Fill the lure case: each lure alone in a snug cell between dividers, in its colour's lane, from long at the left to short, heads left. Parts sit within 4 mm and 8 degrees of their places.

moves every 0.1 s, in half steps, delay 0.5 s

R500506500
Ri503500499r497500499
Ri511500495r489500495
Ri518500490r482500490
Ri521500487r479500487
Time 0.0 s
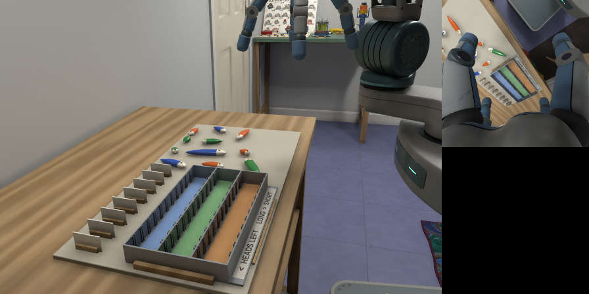C523 R531518417500600500485500401160t500407658i593500658m500593658r407500658e588463455

R500504500
Ri512500491r488500491
Ri509500493r491500493
hold
Rt500501500i504500496m500499500r496500496
R494506505500504500500t500512500m500488500e512500490
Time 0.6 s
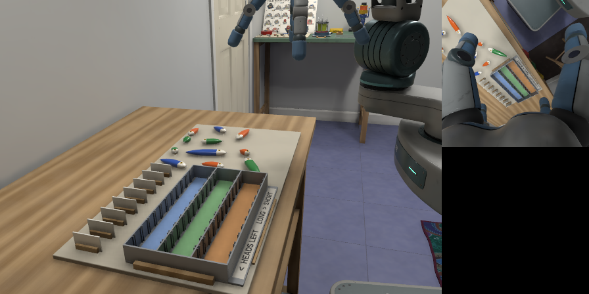C523 R531518417500600500485500401160t500407658i612500647m500593658r388500647e588463455

R494514508500508500500i501500499r499500499e535506468
R499532511500516500500t500511499m500489499e554518444
R505544519501526502500t500511499m500490499e550520450
R506552532501534502500t500512500m500489500e532512473
R498562541501542502500t500512500m500488500e518506493
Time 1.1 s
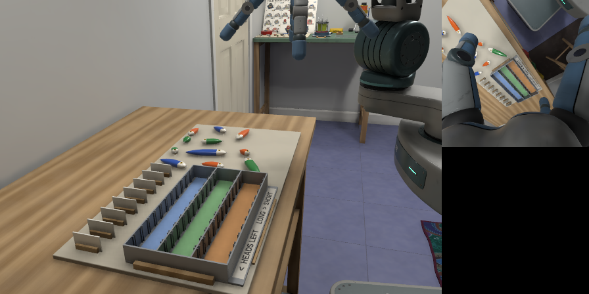C523 R530518417500600500485500401160t500408658i623500639m500592658r377500639e588463455

R494572542502546499500t500513500m500488500
R495574541502546499500t500512500m500488500
R497570539501544502500t500512500m500488500
R497564537501540502500t500512500m500488500
R496552529501532502500t500512500m500488500
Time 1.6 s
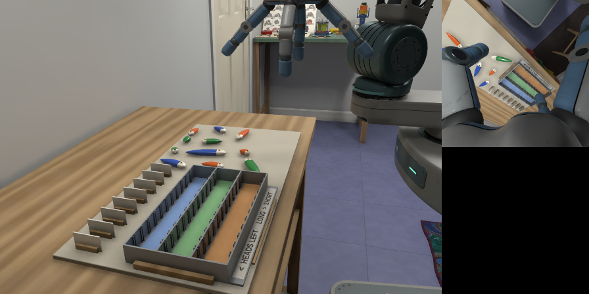C523 R530527421500600499467499406129t500427657i624500638m500575657r376500638e598465446

R497538521500522500500t500512500m500488500
R499522511500514500500t500512500m500488500
R501510504t500512500m500488500
Rt500512500m500488500
R500502500t500512500m500487500
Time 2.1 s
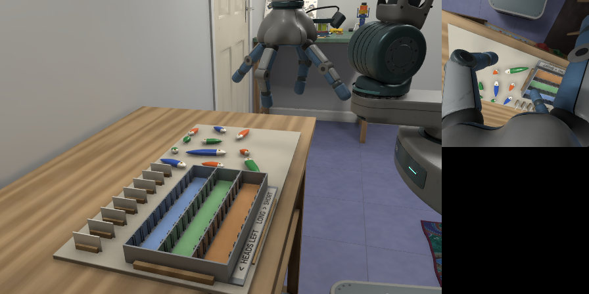C523 R529546433500600500430500428088t500448657i624500638m500556658r376500638e598465445

Rt500510500m500487500
Rt500505500m500488500
Rt500503500m500494500
Rm500498499
R499504498t500502499i498500502m500499499r502500502
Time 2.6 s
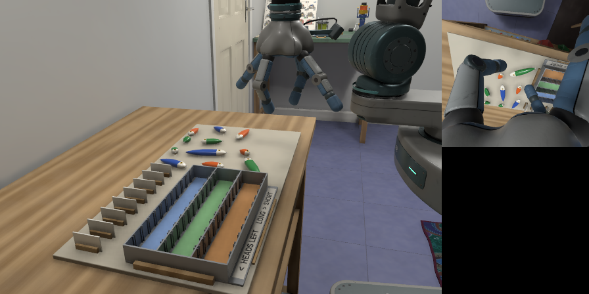C523 R528550435500600500424500435055t500465658i624500638m500540658r376500638e597465444

Rt500501500i500500501m500498500r500500501
R500502500
Ri501500499r499500499
hold
hold
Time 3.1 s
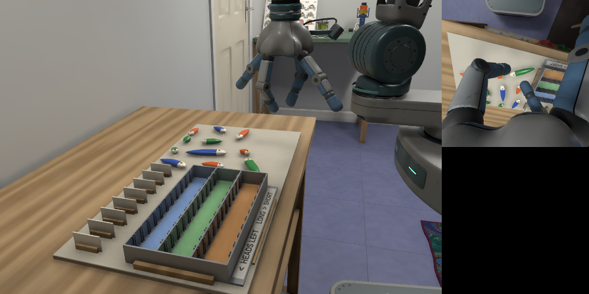C523 R528550435500600500424500435032t500475658i624500638m500526658r376500638e597465444

R500504500
Re498488501
R500504500e494474500
Re490466498
Re487462498
Re486458499
Re485458497
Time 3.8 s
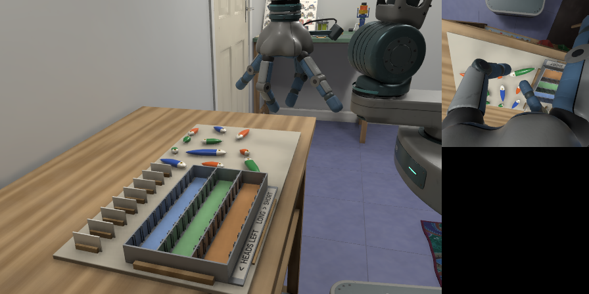C523 R528551435500600500424500434029t500476658i624500638m500524658r376500638e596465444

Re485460497
Re486464499
R500500500e489472499
Re494482500
hold
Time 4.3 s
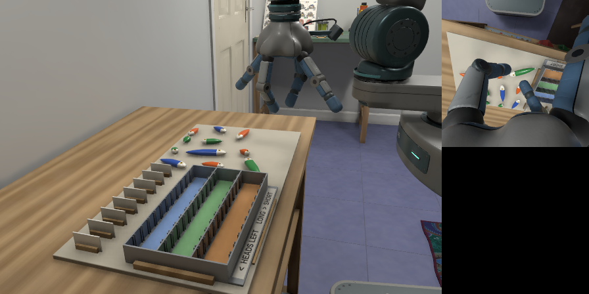C523 R528551435501600500424501434029t500476658i624500638m500524658r376500638e593456444

hold
hold
hold
B500500503
B500500514
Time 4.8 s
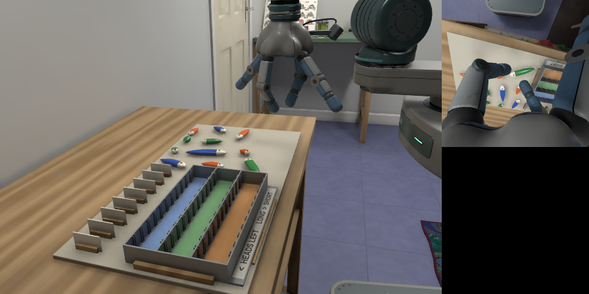C523 R528550435501600500424500434029t500476658i624500638m500524658r376500638e589448443

B500500532
R500502497 B500500548
B500500559
B500500562
B500500560
B500500551
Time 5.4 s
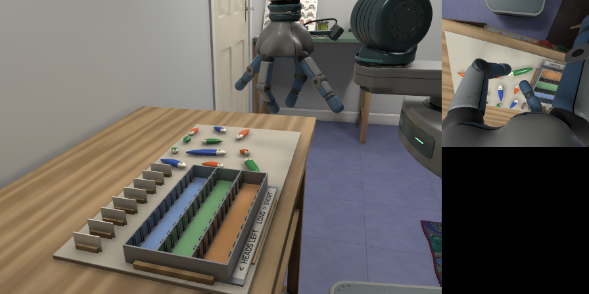C523 R528550432500600500426500432029t500476658i624500638m500524658r376500638e588448442

B500500538
B500500520
B501500501
R500502503 B505500483
B511500467
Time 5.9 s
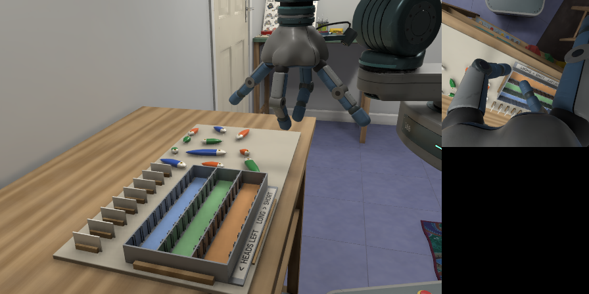C523 R529550408500600500443500418029t500476658i624500638m500524658r376500638e586448432

R497504503 B516499454
R497504503 B519499443
B522499436
B524498433
R498502501 B524498432
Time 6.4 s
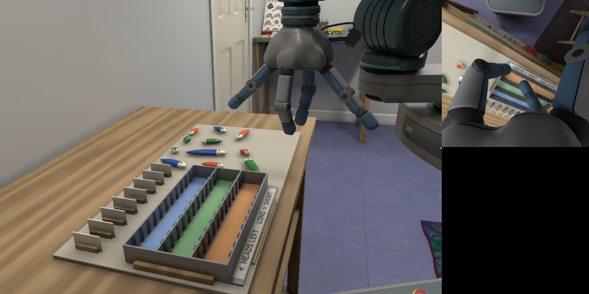C523 R528550406500600500445500416029t500476658i624500638m500524658r376500638e585448429

B522499437
B519499445
B516499454
R502502499 B512499467
B506500483
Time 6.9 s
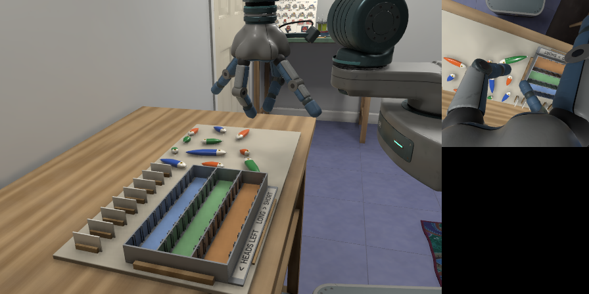C523 R515551431500600500427500432029t500476658i624500638m500524658r376500638e576448440

R502502496
hold
R499502498
hold
hold
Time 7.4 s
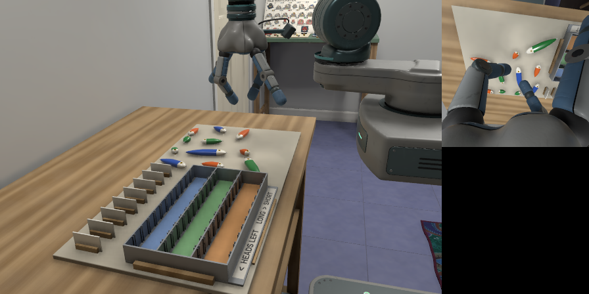C523 R509551451501600500416500445029t500476658i624500638m500524658r376500638e570448450

hold
R501508507500506500500
R502516514500514500500
R503526526500528500500
R506534535500540500500
R506542545500550500500e474498516
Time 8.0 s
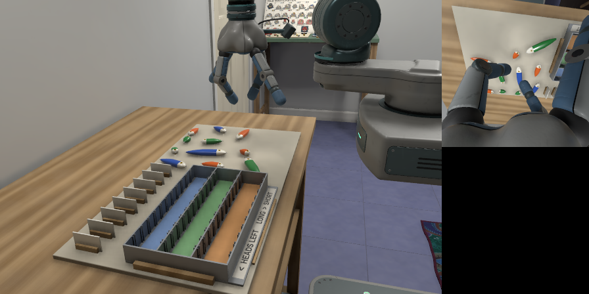C523 R509550451500600500416500446029t500476658i624500638m500524658r376500638e570448451

R507548549500554500500e469498531
R507554549501556502500e466500537
R507554549501556502500e462504535
R507554549500554500500e460506534
R506550550500554500500e463510537
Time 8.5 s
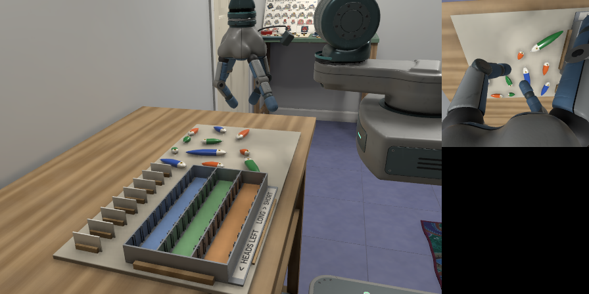C523 R509554455501600500409501459029t500476658i624500638m500524658r376500638e567447451

R506546547501552502500e471512540
R506538542501546502500e480512538
R505528530501532502500e486510527
R503518516500520500500e494506515
R501510507e502502509
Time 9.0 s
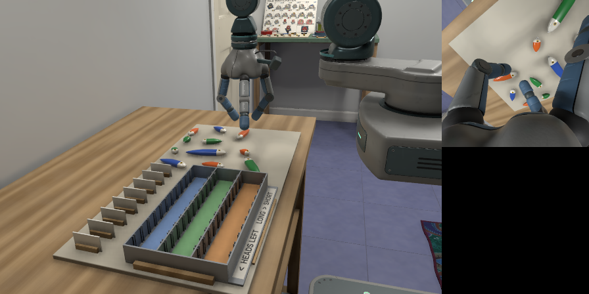C523 R511567468501600500400501508029t500476658i624500638m500524658r376500638e555448460

Re505500506
R500502500501500502500
hold
R500502500500500500500
hold
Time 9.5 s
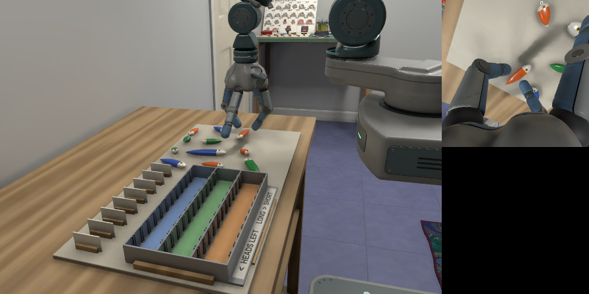C523 R513577478501600500412500547029t500476658i624500638m500524658r376500638e549451468

hold
R489518499
R479532500e468518511
R482532500
R496520501
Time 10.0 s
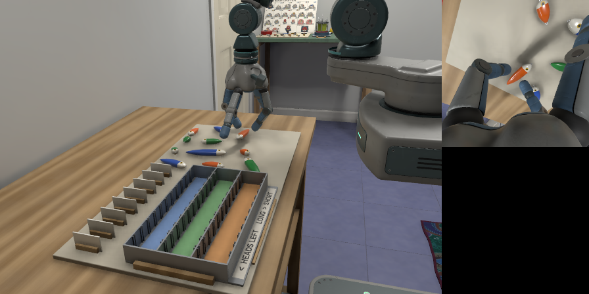C523 R512577479500600500412500548029t500476658i624500638m500524658r376500638e549451469

R500512500
R499510498
Rt500499500
Rm500501500
hold
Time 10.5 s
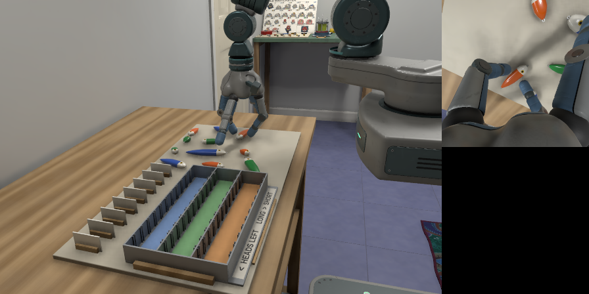C523 R510581479501600500412500548029t500476658i624500638m500524658r376500638e544454471

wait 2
R500504500t500504501m500497501
R500500500
Rt500505500m500496500
Rt500506500m500494500
Rt500506500
Rt500506500m500495500
Rt500503498m500497498
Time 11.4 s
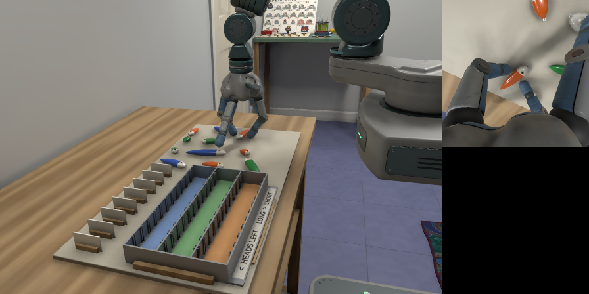C523 R510583479500600500412500548029t500476657i624500638m500524657r376500638e543455471

Rt500502498i498500501r502500502
Ri498500502
Ri496500503r503500502
R502500499i496500504m500497499r502500502
R502488499
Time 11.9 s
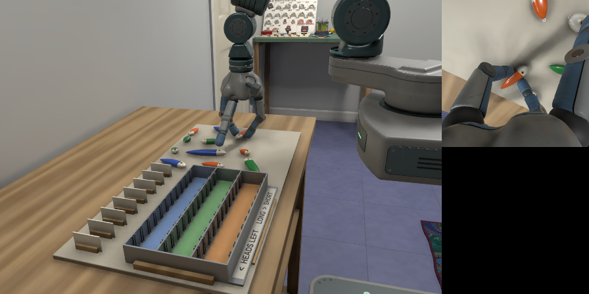C523 R510582479500600500412500548017t500483658i624500638m500519658r376500638e543455471

R498474501r503500503
R488466510500506500500i499500500r502500501
R473468520500516500500i502500499r500500499
R450482540500528500500
R430496556500540500500t500501500r501500500
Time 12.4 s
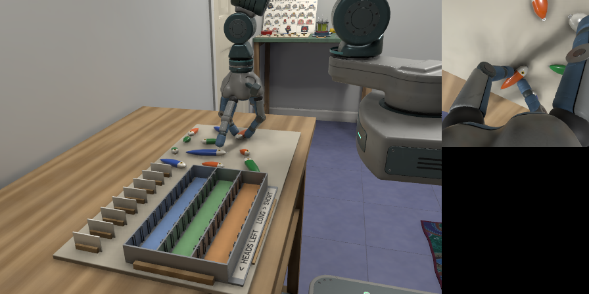C523 R510582479500600500412500548017t500483658i620500641m500519657r379500641e543455471

R413502571500550500500
R408504575500554500500r499500500
R418510567500548500500
R434518553501538502500t500502499r501500501
R459526532501524502500
